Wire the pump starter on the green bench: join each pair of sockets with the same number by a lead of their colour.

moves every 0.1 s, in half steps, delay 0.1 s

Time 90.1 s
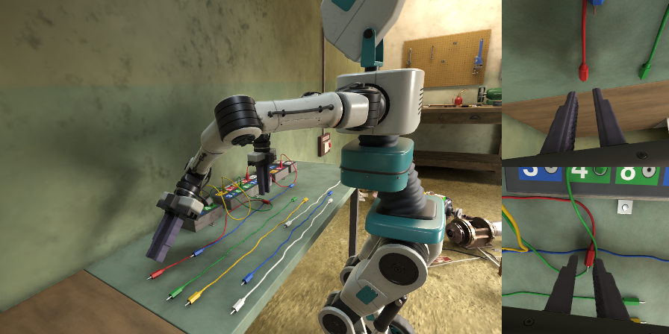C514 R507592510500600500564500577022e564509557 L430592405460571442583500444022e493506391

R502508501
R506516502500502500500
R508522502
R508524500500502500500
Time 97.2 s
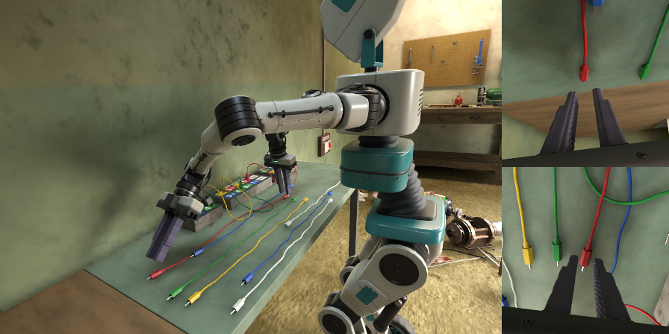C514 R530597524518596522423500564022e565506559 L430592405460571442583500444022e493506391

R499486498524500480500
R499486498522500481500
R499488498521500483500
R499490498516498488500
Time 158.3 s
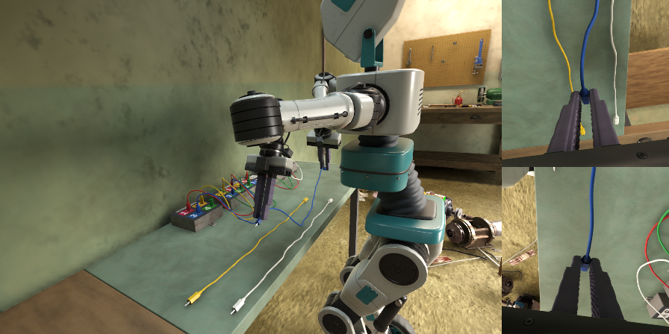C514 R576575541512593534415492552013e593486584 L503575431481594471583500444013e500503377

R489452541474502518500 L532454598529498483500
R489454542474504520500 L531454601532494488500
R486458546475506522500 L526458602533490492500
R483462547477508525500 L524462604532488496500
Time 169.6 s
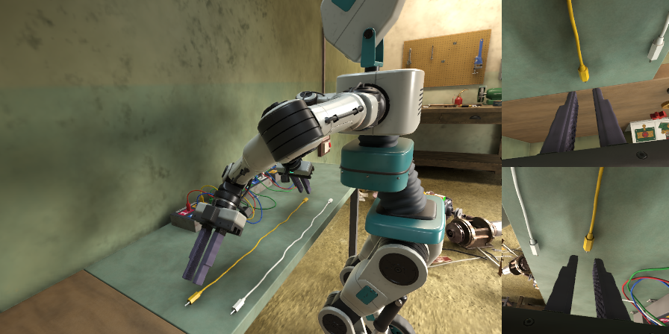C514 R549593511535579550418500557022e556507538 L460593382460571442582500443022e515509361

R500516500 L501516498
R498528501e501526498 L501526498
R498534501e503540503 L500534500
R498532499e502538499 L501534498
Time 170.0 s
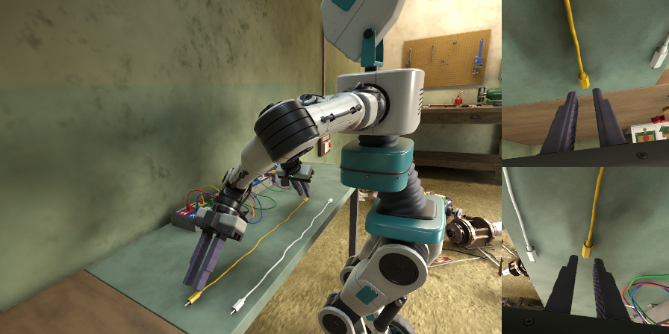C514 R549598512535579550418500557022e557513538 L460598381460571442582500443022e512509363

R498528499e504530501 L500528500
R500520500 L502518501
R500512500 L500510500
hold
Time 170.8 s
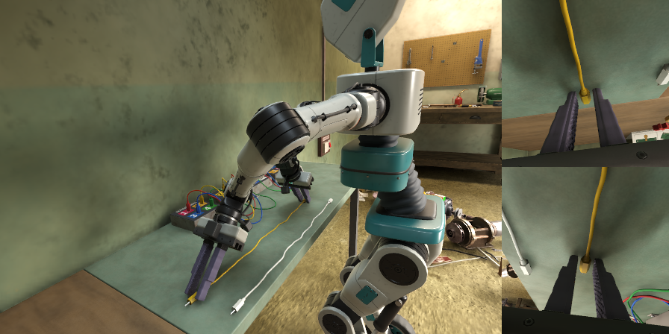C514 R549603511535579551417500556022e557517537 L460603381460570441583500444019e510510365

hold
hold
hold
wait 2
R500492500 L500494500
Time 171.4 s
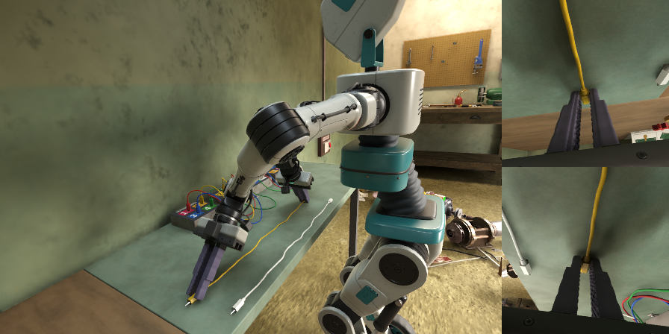C514 R549603511535579551418500557013e557517537 L460603381460570441583500444013e510510365

R500484500 L499484502
R500474506501500504500 L503472511504500501500
R503466513502500509500 L510466523507500504500
R506464524502502515500 L520462543514500508500
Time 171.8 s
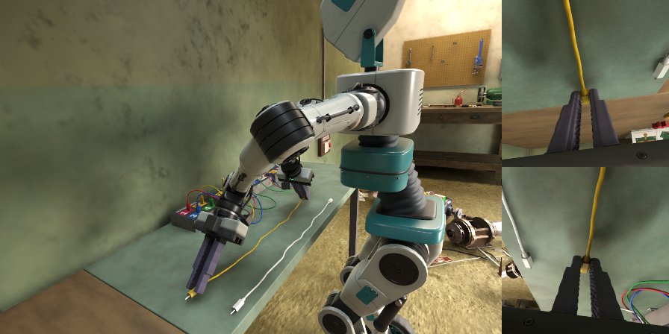C514 R549596513531580551418495557013e557513540 L462596385459572445583505444013e513509363

R506464533503502521500 L528464564520498510500
R507468541503502528500 L534468582524498511500
R508474548502504530500 L539474593528498512500
R509474550500504531500 L544476599531496508500
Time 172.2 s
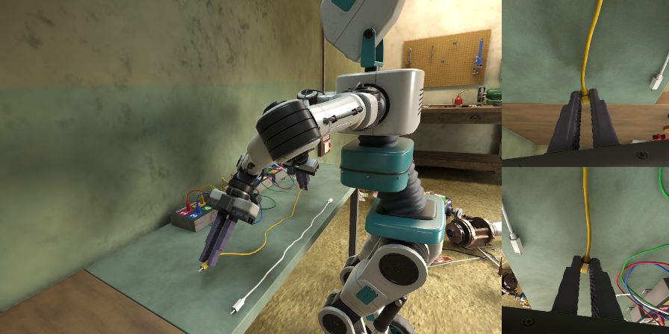C514 R550590522516584552421479558013e561503552 L468590401453577457582521447013e513509362

R509474550497506532500 L544478599533496501500
R507476550496506532500 L543478601533498494500
R505476551494506531500 L543478601532498490500
R505476549488504528500 L543478603532498488500
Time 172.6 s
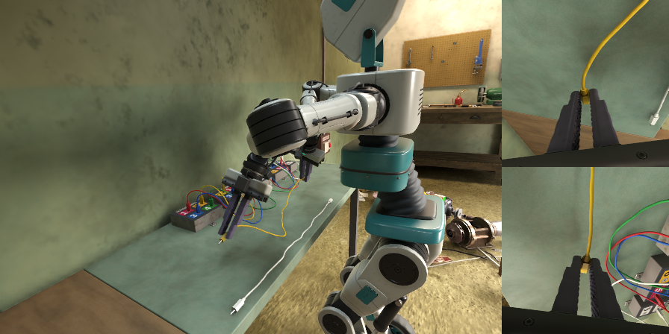C514 R552584534493588547433461563013e571495567 L479584427457588479585531457013e508507367

R506478547483504524500 L543478603533498486500
R506478547479504523500 L542478605531496486500
R506478547475502522500 L540478604531496486500
R506478547474500520500 L536478605532494490500e471486546
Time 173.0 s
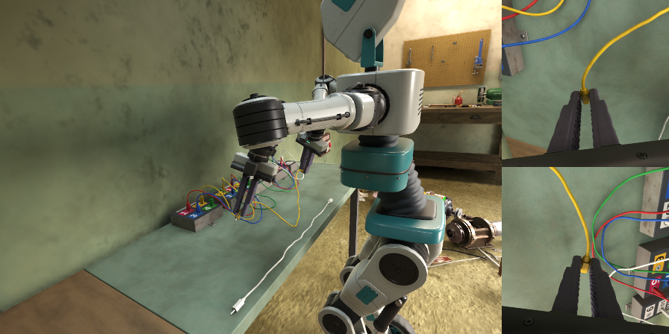C514 R553580544480592533440461570013e594491586 L487580447466594497589531466013e502506375

R503476549474500520500 L534478604533490494500
R499478549474502520500 L530478605530486498500
R499478551475504522500 L526478604529484501500
R498478553479508523500 L521476605528480505500
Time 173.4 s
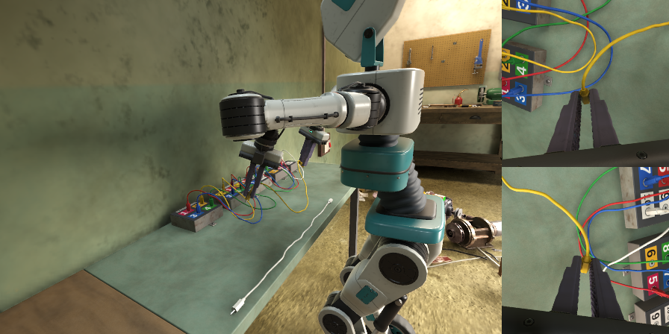C514 R553575554465593515447468578013e628494597 L494575471466593515592536483013e494504389

R496476555483512524500 L519476607528478505500e469496593
R492476560487518525500 L515478607528478505500e475496595
R490478561489522524500 L511478606528478503500e483502593
R487478563492522523500 L507478605527480499500e490506582
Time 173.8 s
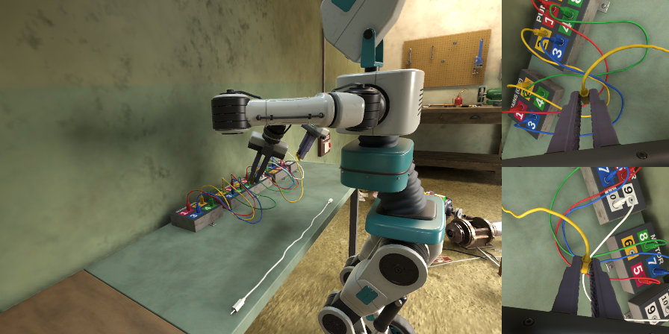C514 R551569567450586510463468587013e651500595 L497569495459587527591541507013e488503411

R483478562492522523500 L502478606528484495500e495508565
R479478561487522524500 L496480609528490489500e499510549
R473480561484518523500 L489482609529496485500
R468486558480512520500 L480486606529498483500
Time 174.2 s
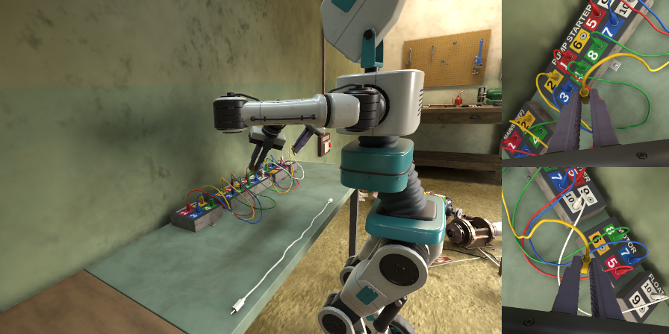C514 R547565581437577510483473595013e661504592 L496565519463583541593530523013e487506424

R462492556478506519500 L471492602530500481500
R457496553476504520500 L459496597530502481500
R452498547474502520500 L451500588530500481500
R456508540476500518500 L452510572527500484500e503532503
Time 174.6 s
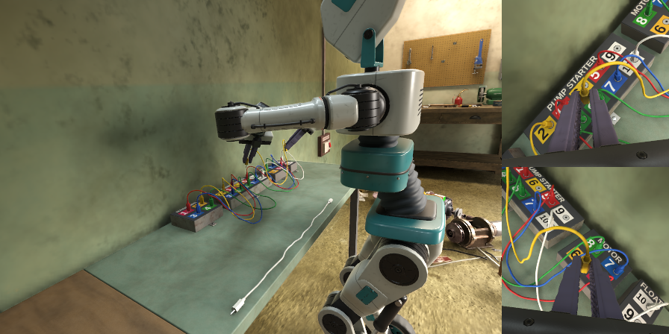C514 R537563593427568499489490599013e660505593 L488564541474577559595511528013e488513428

R463522531481500516500 L457522553522500487500e503530497
R476538518487502511500 L469536531517500492500e503532495
R487548509492502506500 L482548514509500496500
R494550500 L493552504504500499500
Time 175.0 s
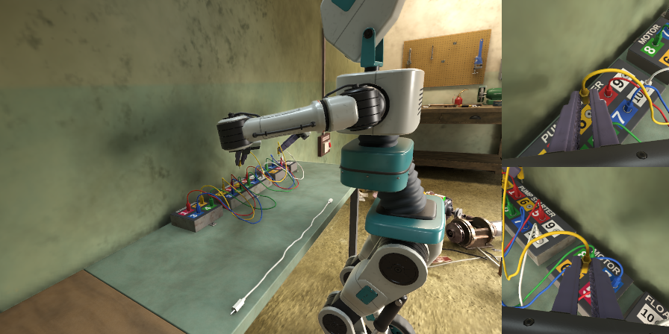C514 R531573598421561492490500599013e655506595 L481573549480570568596500529013e489519429

R493550494 L500550500
R489542489e475504508 L499542498
R483532485e471496509 L498534499
R481522485 L500524500
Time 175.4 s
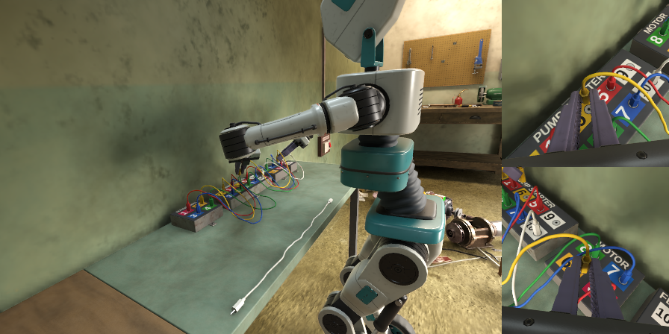C514 R528581595421561492490500599013e649507596 L481582549480570568596500528013e490525429

R483516485 L500516500
R489510489 L500510500
R492506492500498500500 L500506500
hold
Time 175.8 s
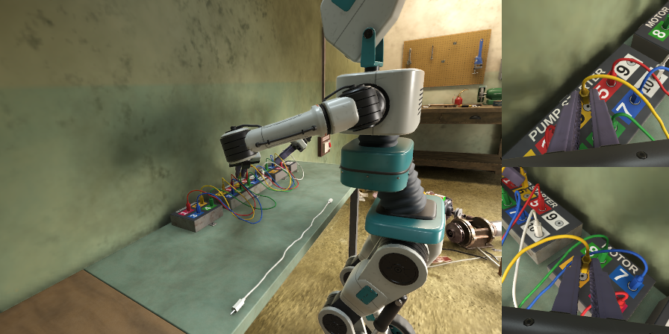C514 R525583593421561491489500599013e645507597 L481584549480570568596500528013e490526429

hold
hold
R500504500 L501504498
R499508502 L501508498
R499512502 L502512501
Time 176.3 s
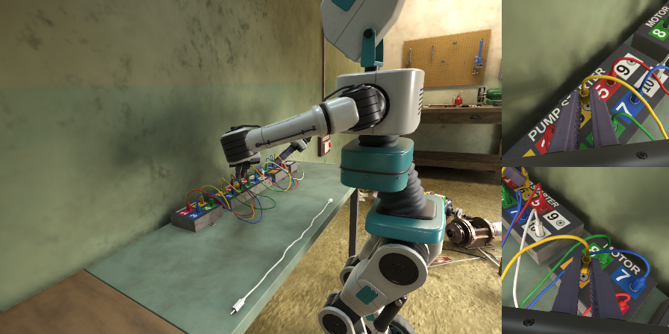C514 R525584593421561491489500599013e645508597 L481584549480570568596500528013e490527429

R500514500 L502514501
R500516500 L502516499
R500518500 L501520498
R502524501501500496500 L501526496497500497500
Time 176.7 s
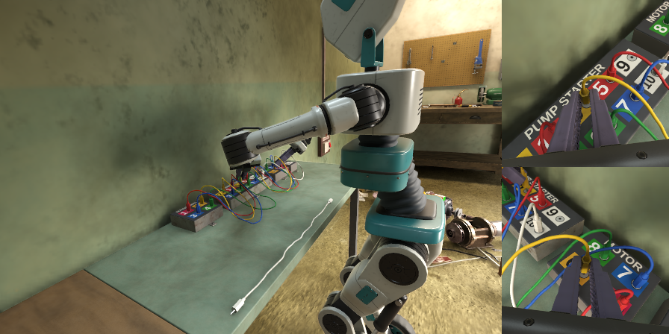C514 R525587593421561491489500599013e644509597 L481587549479570569596500528013e491529429

R506534500500500494500 L502534494493500496500
R508542500498500491500 L502542492490500497500
R510548501499500489500 L503552490488500497500
R510552501499500487500 L503554488
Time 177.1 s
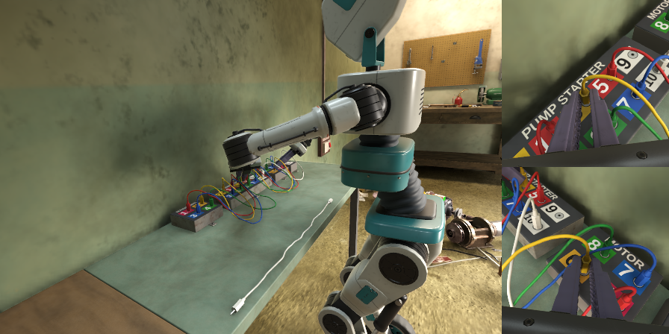C514 R525589593421561492489499599013e642510597 L481590549479570568596501528014e491530429

hold
R508534500499500489500 L503536490489500495500
R506520500498500493500 L502522494493500496500e497490505
R502508501497498495500 L501510496495500497500e497490503
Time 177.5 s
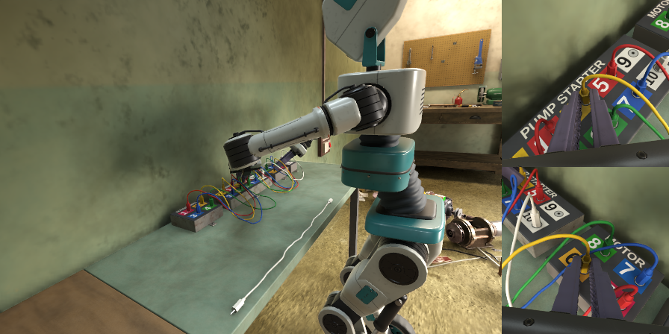C514 R525590593421560493490499599013e642510597 L481590549480569569596500528013e491529429

R500498500499498498500 L501500498496500499500e499496502
R500496500 L501498498e499496502
Le499496502
L501498498500500500500
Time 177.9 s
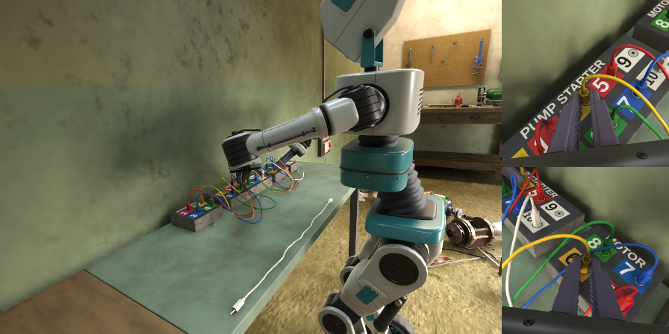C514 R525590593421561491489500599013e643510597 L481590549480570569596500528013e491529429

hold
hold
R501496498500500500510 L501498498500500500510
R501496498499500502509 L501498498500500500509
hold
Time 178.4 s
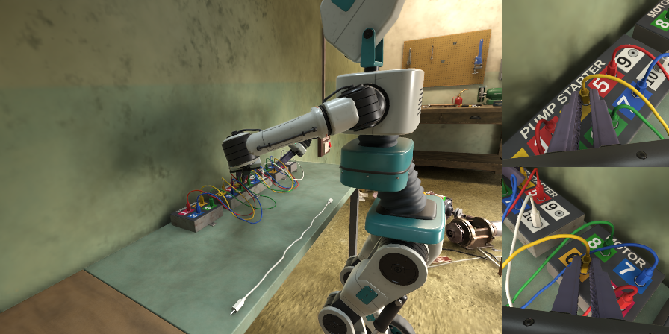C514 R525590593421561491489500599015e643510597 L481590549480570569596500528013e491529429

hold
hold
hold
Re504506499
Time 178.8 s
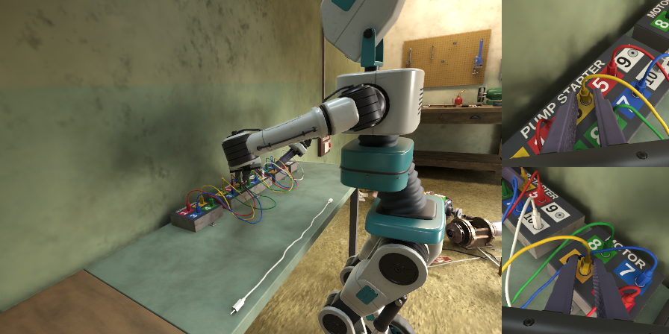C514 R525589593421560491489500599022e643510597 L481590549480570569596500528022e491529429

Re509510498
R506496502 L503496497
R514490502 L503488488
R527480501 L506478477
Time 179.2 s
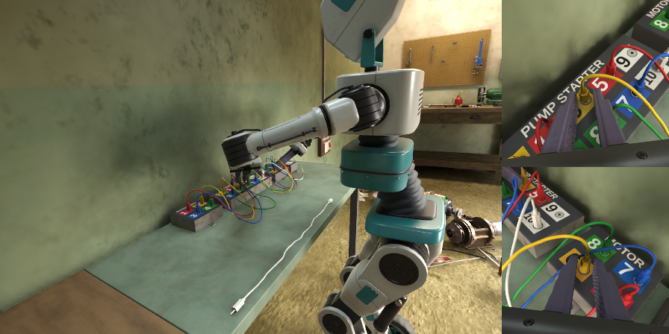C514 R527588593421561491489500599022e646511597 L482588547480570569596500528022e491529427

R538470504 L511466468
R546458504501500498500 L511452459498500501500
R551444503502498494500 L512440456496502501500e490458462
R546436500505496491500 L511436458491506502500
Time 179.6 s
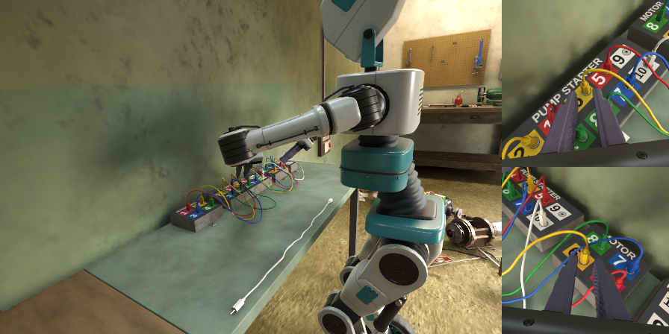C514 R537579594422562492489499599022e659508593 L484578539480571568596501527022e489523419

R535434495508492486500 L508436461485510502500
R523442485510490480500 L506444456480512505500
R516454473513490476500 L504458445478516506500
R515474459515488475500 L503476426476516506500
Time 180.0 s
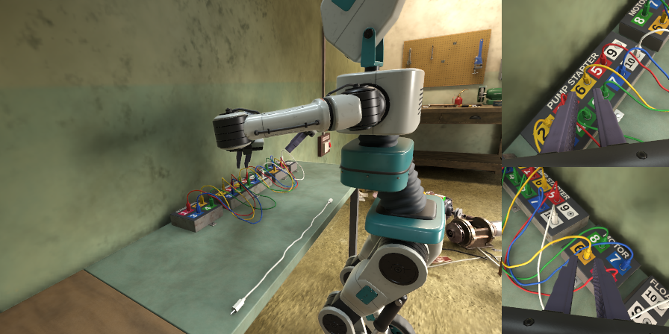C514 R543566591432573492482493598022e663506592 L486566529483579559598508518022e487512414

R516496446516488473500 L502490407473516507500
R519510439516488473500 L503500397473516507500
R519518437515488475500 L502508393473516507500
R521522437513488475500 L502514391473518507500
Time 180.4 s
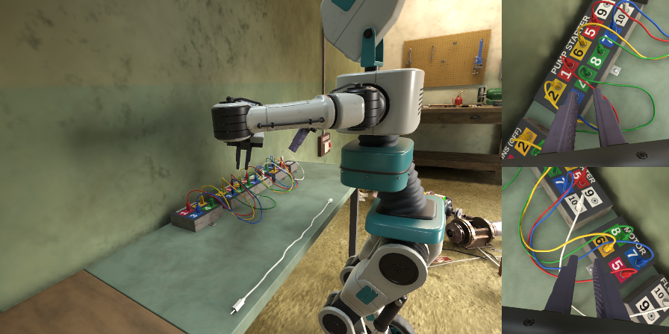C514 R547567578448586497471486595022e656503594 L486565507484588545599516503022e489507402

R521524439514488473500 L501518390474518505500
R521524439516488473500 L501522390474516505500
R521522439516490473500 L501526390473516507500e524490440
R522522440514490473500 L501526390473516507500e526492441
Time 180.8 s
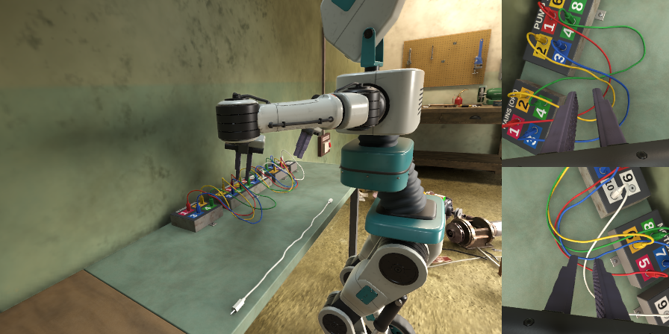C514 R552572565467594504460482590022e640500597 L487569482485595529597520487022e494505387

R522522440513488475500 L500524392475516508500e530500442
R521520439515488475500 L500524392473516507500e532502444
R521520439516488473500 L500522392473516507500e535502447
R521520439514488473500e386480476 L500522392473516507500
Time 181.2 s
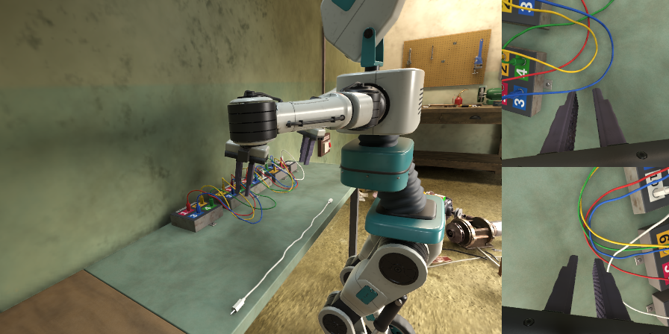C514 R557576551485598514448481583022e617496596 L487574458482598512593521471022e502505374

R521520439514488473500 L500522392473516507500
R520518441515488475500 L500522392473516507500
R521520439513488475500 L500522392474516505500
R521518439513488475500 L500520392476516506500
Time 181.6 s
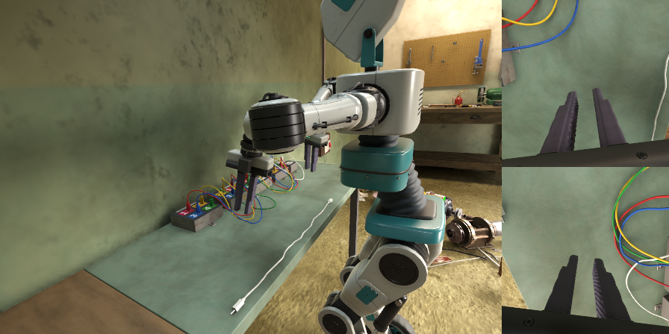C514 R562581538503597524437483576022e592494586 L488579434477597496587519455022e513507362

R520518441515490475500 L500520392475516508500
R520518441515490475500e406504417 L500520392473516507500
R521516439514488473500e416506413 L498520392473516507500
R518516441514488473500e426520412 L498520392475516508500e573498460
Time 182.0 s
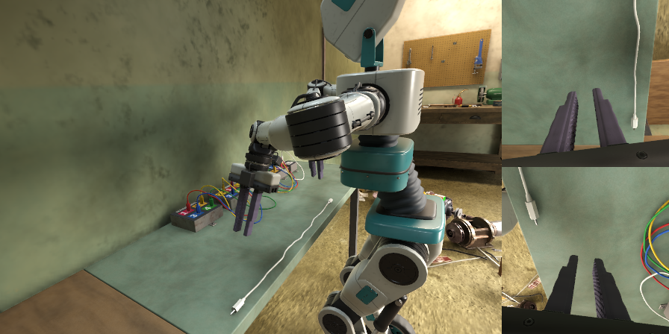C514 R566584525520591537428488568022e571496568 L488584409470593480580513441022e529507352

R520516441513488475500 L499518394475516508500
R520516441513488476500 L498518398475516508500
R518518443513488476500 L498520398475514508500
R515518452512490478500 L499522411479512507500
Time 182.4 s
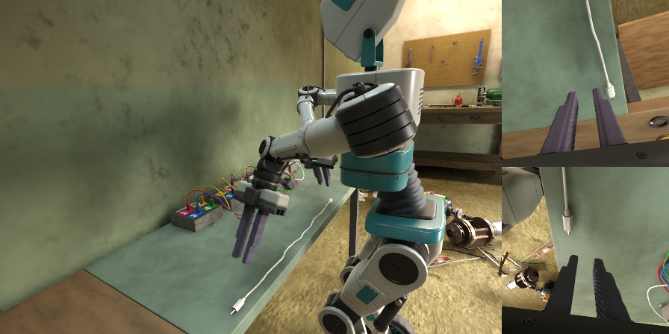C514 R571588512533581549420496560022e559504547 L488588386462586467571505430022e545503345

R510518461510492484500e481544439 L500522432484510506500e537486493
R507518475507496489500e492546467 L500518454489508503500
R503516488502498494500e498536483 L499514475493504502500
R501510496e501520496 L499508489
